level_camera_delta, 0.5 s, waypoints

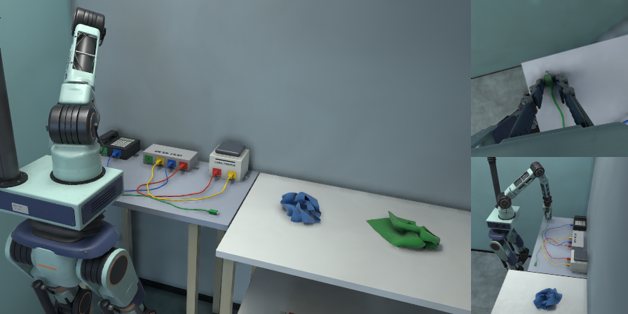R -642 757 1467, -25 97 8, 27 -1 96, 30. Base. Camera 783, 3 40 92, 100 -7 0

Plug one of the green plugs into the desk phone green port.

R500500500500500500470 B500500500
